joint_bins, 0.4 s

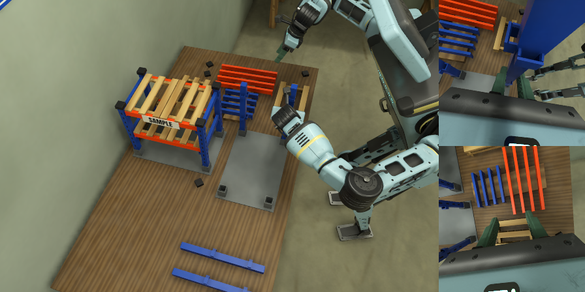R joints 118 66 -73 126 77 -94 74, 485 -306 234, 42 -5 -91, -27 -96 -7, 54. L joints 120 29 -90 93 127 -61 125, 486 -12 203, -24 -67 -70, -94 34 0, 22. Torso joints 385. Base. Camera 743 818 1198, 1 -58 -82, -100 4 -4

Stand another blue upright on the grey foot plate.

128 128 128 128 128 128 128 126 118 128 125 128 121 134 123 1 128 128 128 128
